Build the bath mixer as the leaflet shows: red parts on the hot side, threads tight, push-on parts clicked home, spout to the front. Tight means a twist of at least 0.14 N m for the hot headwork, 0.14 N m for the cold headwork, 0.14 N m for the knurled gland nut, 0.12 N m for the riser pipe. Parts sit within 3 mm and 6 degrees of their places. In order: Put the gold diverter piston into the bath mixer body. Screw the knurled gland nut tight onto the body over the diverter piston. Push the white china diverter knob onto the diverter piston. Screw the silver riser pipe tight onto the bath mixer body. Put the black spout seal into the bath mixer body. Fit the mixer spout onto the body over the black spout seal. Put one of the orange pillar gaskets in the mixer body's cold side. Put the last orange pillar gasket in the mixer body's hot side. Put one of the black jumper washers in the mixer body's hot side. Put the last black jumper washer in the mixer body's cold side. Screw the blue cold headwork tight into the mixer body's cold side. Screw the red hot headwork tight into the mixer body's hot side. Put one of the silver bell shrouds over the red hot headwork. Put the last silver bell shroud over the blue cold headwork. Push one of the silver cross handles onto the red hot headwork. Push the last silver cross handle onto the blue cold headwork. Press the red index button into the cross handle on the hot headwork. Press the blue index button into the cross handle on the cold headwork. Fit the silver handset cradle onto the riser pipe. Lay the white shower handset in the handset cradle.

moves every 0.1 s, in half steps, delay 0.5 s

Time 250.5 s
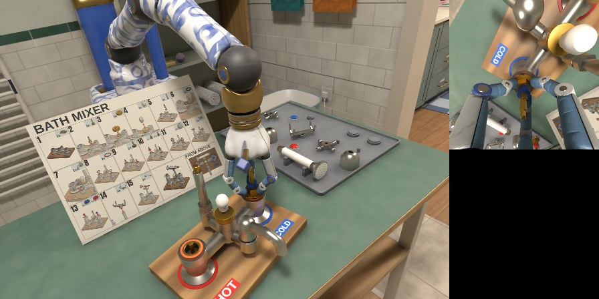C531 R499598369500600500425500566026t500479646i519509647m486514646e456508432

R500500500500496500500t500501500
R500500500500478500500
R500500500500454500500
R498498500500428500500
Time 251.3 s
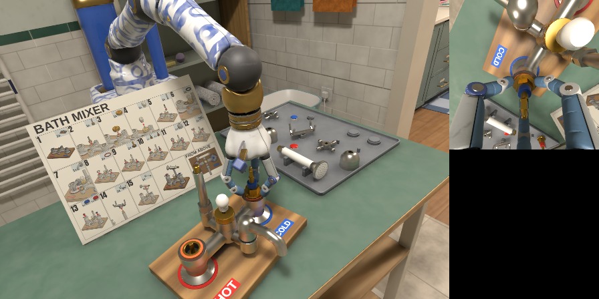C531 R500598369500600500424500565041t500472647i524514646m475514647e456508432

R500500500500396500500
R500500500500396500500
R498498500500396500500
R500500500500398500500
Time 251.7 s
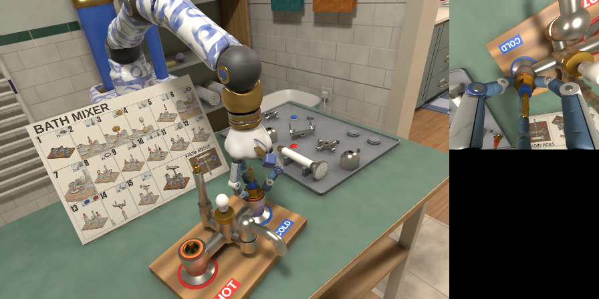C531 R500598369500600500400500507040t500472647i524514646m475514647e453508430

R500500500500396502500
R500500500500396502500
R500500500500398500500
R498500500500398500500e481506488
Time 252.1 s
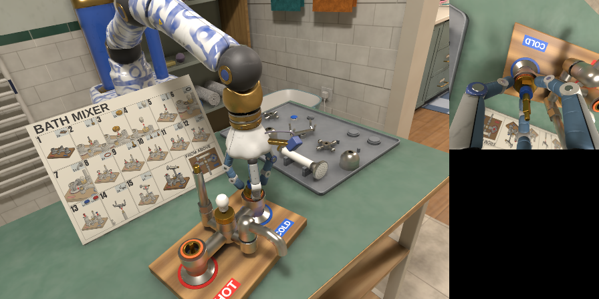C531 R500598369500600500424500435040t500472647i524514646m475514647e449508427

R498500500500396500500
R500500500500396500500
R500500500498398500500
R500500500498398500500
